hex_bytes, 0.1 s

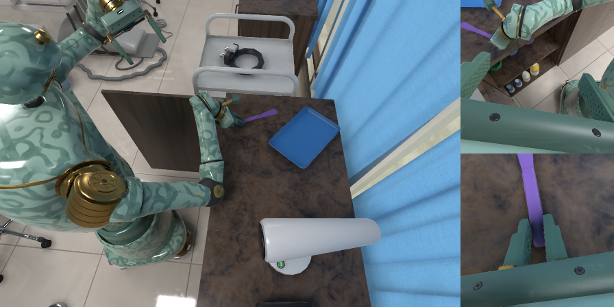R 39 731 577, 63 74 25, 37 0 -93, 17. L -254 441 621, 56 66 -50, -77 17 -62, 110. Camera 1653, 0 86 50, 100 0 0

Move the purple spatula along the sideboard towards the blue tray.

8097FE7FB800800800FE7800800800800800800000
